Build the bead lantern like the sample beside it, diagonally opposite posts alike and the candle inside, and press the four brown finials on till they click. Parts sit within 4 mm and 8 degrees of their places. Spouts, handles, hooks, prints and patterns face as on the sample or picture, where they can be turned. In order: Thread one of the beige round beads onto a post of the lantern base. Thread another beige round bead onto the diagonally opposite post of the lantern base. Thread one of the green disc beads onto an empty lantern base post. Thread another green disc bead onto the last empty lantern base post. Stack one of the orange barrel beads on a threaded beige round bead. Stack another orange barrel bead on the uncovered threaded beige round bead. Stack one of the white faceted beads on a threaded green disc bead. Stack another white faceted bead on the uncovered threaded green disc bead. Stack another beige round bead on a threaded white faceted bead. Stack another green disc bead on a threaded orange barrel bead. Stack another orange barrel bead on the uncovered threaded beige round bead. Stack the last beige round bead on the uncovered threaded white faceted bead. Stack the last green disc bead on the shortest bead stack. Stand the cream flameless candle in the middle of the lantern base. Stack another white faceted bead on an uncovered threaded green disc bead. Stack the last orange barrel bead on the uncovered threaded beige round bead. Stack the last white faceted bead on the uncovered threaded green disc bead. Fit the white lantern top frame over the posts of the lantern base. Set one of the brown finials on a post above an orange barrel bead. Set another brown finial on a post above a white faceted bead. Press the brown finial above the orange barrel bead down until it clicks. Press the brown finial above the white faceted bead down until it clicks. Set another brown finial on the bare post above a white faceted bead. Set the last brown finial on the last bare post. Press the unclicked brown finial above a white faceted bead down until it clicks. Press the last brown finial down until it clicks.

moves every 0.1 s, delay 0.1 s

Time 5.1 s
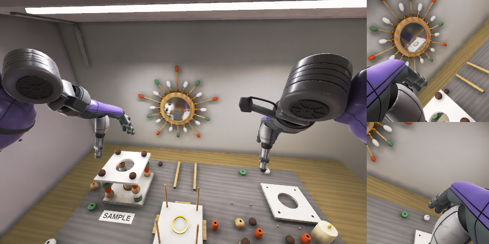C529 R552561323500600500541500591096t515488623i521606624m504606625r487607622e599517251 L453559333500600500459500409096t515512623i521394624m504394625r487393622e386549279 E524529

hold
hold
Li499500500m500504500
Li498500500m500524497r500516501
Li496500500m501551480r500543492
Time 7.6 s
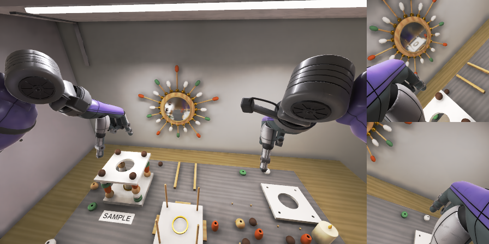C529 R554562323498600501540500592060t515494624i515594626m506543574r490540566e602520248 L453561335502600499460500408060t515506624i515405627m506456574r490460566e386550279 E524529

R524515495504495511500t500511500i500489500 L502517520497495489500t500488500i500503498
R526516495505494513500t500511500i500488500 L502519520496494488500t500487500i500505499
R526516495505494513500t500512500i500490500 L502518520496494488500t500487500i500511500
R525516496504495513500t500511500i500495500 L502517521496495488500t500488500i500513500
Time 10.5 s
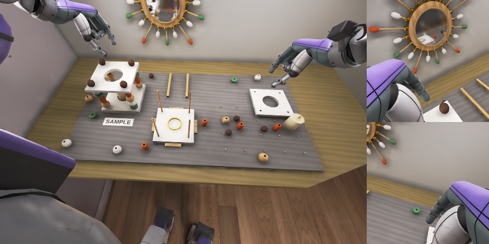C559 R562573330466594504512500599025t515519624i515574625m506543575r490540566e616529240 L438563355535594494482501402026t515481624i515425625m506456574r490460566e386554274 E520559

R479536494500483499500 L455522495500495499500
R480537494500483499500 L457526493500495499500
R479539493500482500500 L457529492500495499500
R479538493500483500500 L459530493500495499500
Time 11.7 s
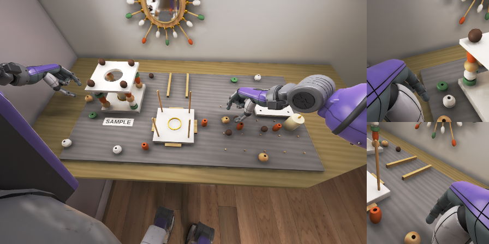C559 R544605324469594489466500594025t515519624i515574625m506543575r490540566e610541248 L396603349541591500499500400026t515481624i515425625m506456574r490460566e394575255 E520559

hold
L500500500
hold
R500502500500499500500
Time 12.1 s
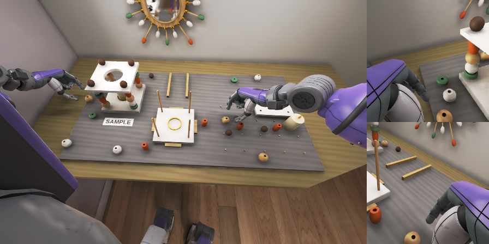C559 R544605324469594489467500594025t515519624i515574625m506543575r490540566e610541248 L396605349541591500499500400026t515481624i515425625m506456574r490460566e394575255 E520559

R497508499
R493514498
R492517497
R493517497t500503500i500497500
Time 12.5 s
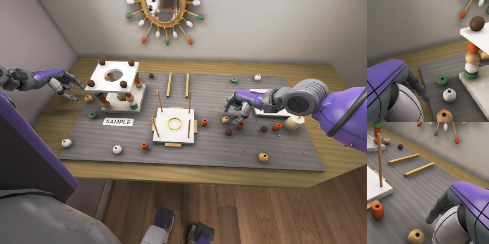C559 R542610323469594489466500594025t515519624i515574625m506543575r490540566e609544249 L396605349541591500499500400026t515481624i515425625m506456574r490460566e394575255 E520559

R495513498t500506500i500495500
R497507499i500495500
R498503500t500505500i500495500
Rt500504500i500495500
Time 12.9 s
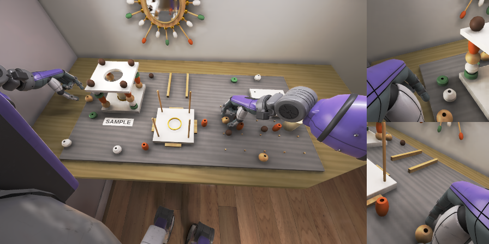C559 R540614322469594489466500594017t515524624i515570625m506543574r490540566e608546249 L396605349541591500499500400026t515481624i515425625m506456574r490460566e394575255 E520559

R500500500t500504500i500495500
Rt500499500i500495500
Rt500501500i500499500
Rt500506498i500494498m500500499r500500499
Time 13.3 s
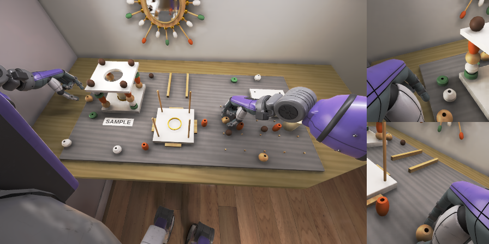C559 R540614322469594489466500594015t515525625i515566626m506543574r490540566e608546249 L396605349541591500499500400026t515481624i515425625m506456574r490460566e394575255 E520559

R500498500t501513497i501490497m500500497r500500497
R499494500t501516496i502486496
R495483502m500500497r500500497e501490504
R489473504m500500497r500500497
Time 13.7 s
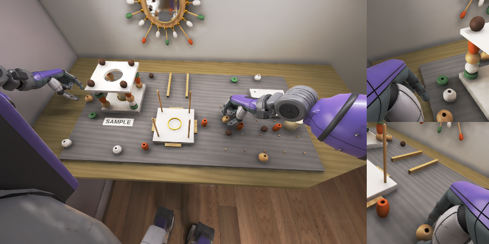C559 R539610323469594489466500594012t515527624i515565625m506543572r490540563e608544250 L396605349541591500499500400026t515481624i515425625m506456574r490460566e394575255 E520559

R479466507m500500497
R471462510m500500497r500500497
R467460511
R465459512m500500497r500501497
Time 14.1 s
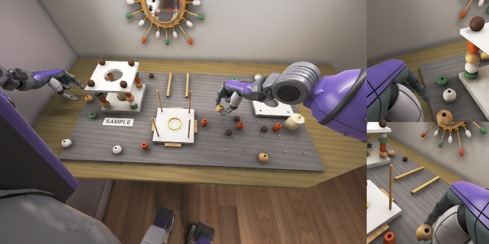C559 R528594327469594489466500594012t515527624i515565625m506544568r490540560e605539257 L396605349541591500499500400026t515481624i515425625m506456574r490460566e394575255 E520559

R465461511
R465463511t502515496m500500497r500501497
R472471509
R480479507m500501498r500501498e486486515
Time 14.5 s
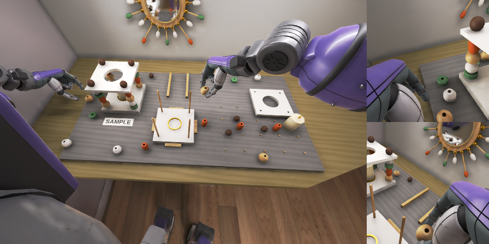C559 R514579331469594488466500594012t515527624i515565625m506544565r490542557e597532267 L396605349541591500499500400026t515481624i515425625m506456574r490460566e394575255 E520559

R490489504
hold
hold
R500500500
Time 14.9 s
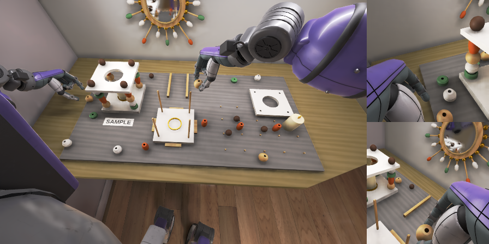C559 R512577332469594489466500594012t515527624i515565625m506545564r490542556e595530269 L396606349541591500499500400026t515481624i515425625m506456574r490460566e394575255 E520559

R498500500 L501501500
R492501498498500499500 L505507500500499500500
R487503496496500498500 L509514500
R486505496495500497500 L511517499
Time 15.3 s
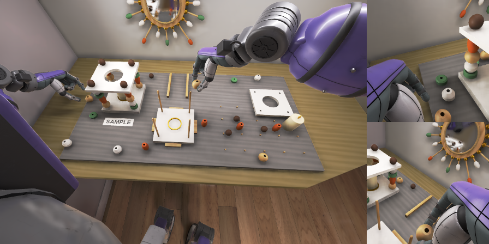C559 R508577331470594486466503594012t515527624i515565625m506545564r490542556e593530271 L398609349541591500500500400026t515481624i515425625m506456574r490460566e396577254 E520559

R489505497496500498500 L510515500t500497500i500502500
R494505498497500499500 L507511500t500495500i500504500
R498505499 L505507500i500504500
R500506500 L502503500t500496500i500504500
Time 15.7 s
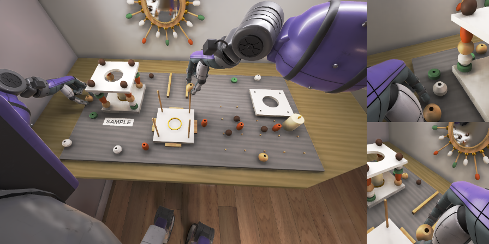C559 R506580330472594482466508594012t515527624i515565625m506545564r490542556e590530274 L401614349541591500500500400021t515478624i515428625m506456574r490460566e398579253 E520559

R500508500 Lt500496500i500504500
R500511500 Li500504500
R500515500 Lt500496500i500504500
R500525500 Lt500496500i500505500
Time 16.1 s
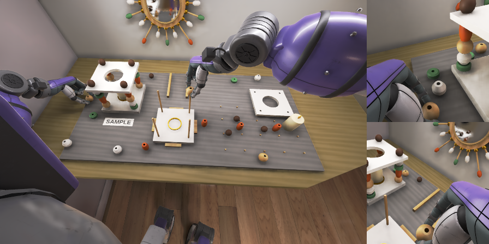C559 R506584330472594482466508594012t515528624i515565625m506545564r490542556e590533274 L402614349541591500500500400015t516474624i515432625m506456574r490460566e398579253 E520559

R501535500 Lt500496500i500505500
R501541500 Li500503499
R500542500 Lt500492498i501508498m500500498r500500498
R500536500 L500498500t501486496i502513496m500500497r500500497
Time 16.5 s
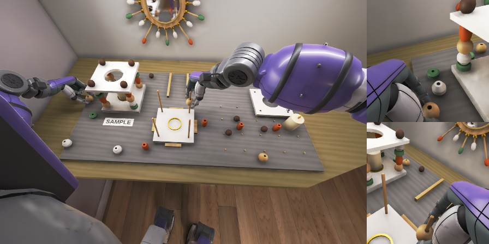C559 R506601330472594481466508594012t515528624i515565625m506545564r490542556e588542273 L402614349541591500500500400013t516473625i515433625m506456574r490460566e398579253 E520559

R500528500t501511497i501490497m500500499r500501500 L500493500m500500497
R500518500t500504499i500497499r500501500 L500482500500501500500t501485496i502514496m500500497r500500497
R500511500t500499500i500501500m500500501r500499500 L500470500500502500500m500500497r500500497
R500504500i500501500m500500501r500499500 L500458500500506500500m500500497
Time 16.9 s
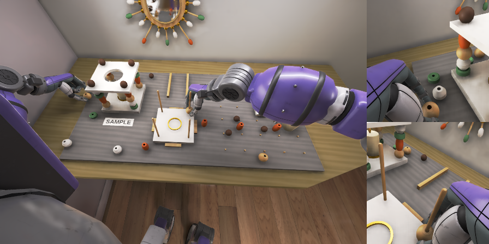C559 R506609330472594482466508594014t515527624i515566625m506545563r490543556e587547272 L402606349541591500499500400012t516471624i516434625m506456570r490460562e396577254 E520559

Rt500498500i500501500 L501450500499510500500m500500497r500500497
R501498501t500498500i500502500 L506447499499514500500
R503495502t500494500i500506500m500500501r500500502 L512449497500516500500m500500497r500499497
R510489504500501500500m500499505r500499505 L521456492500516499500
